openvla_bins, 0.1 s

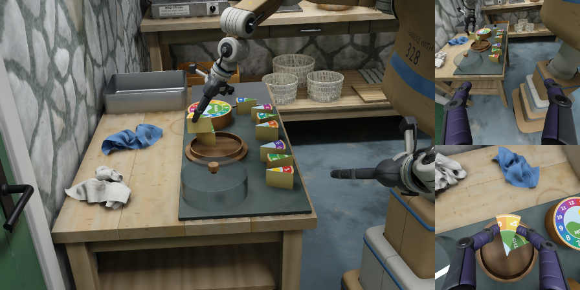R -58 -88 1383, -44 72 54, 29 -46 84, 27, tips 0 -21 146, 0 22 146. L 289 49 850, -8 5 100, 100 -5 8, 126, tips 0 75 146, 0 -74 147. Base. Camera 707, -4 -88 -47

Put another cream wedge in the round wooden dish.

129 133 130 129 130 128 24 128 128 128 128 128 128 128 128 128 128 128 128 255 128 128 128 128 128 128 128 128 128
